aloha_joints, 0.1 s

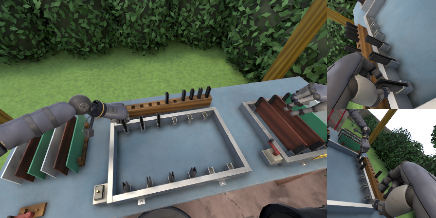R joints -3 62 33 76 124 -104 -76, 386 -501 273, 18 47 -87, 32 80 50, 10, tips 15 29 125, 15 64 126, 6 44 74, -10 40 66, -21 39 60. L joints 64 47 -83 95 90 -41 -52, 548 126 97, 27 -2 -96, -7 100 -4, 2, tips 15 -36 124, 16 -59 125, 7 -45 62, -10 -43 56, -22 -42 51. Torso joints 752. Base. Camera 127 -11 660, 64 -9 -76, -13 -99 0
[1.109, 0.815, -1.443, 1.654, 1.566, -0.707, -0.909, 0.02, 0.015, -0.036, 0.124, 0.016, -0.059, 0.125, 0.007, -0.045, 0.062, -0.010, -0.043, 0.056, -0.022, -0.042, 0.051, -0.056, 1.077, 0.584, 1.328, 2.156, -1.812, -1.323, 0.10, 0.015, 0.029, 0.125, 0.015, 0.064, 0.126, 0.006, 0.044, 0.074, -0.010, 0.040, 0.066, -0.021, 0.039, 0.060, 0.752, 0.000, 0.000, 0.000]

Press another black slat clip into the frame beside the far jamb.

[1.113, 0.815, -1.441, 1.658, 1.565, -0.714, -0.902, 0.00, 0.019, -0.064, 0.111, 0.021, -0.032, 0.112, 0.007, -0.045, 0.063, -0.010, -0.043, 0.056, -0.021, -0.041, 0.051, -0.056, 1.077, 0.586, 1.329, 2.156, -1.813, -1.323, 0.10, 0.015, 0.029, 0.125, 0.015, 0.065, 0.126, 0.006, 0.044, 0.074, -0.010, 0.040, 0.066, -0.021, 0.039, 0.059, 0.752, 0.000, 0.000, 0.000]
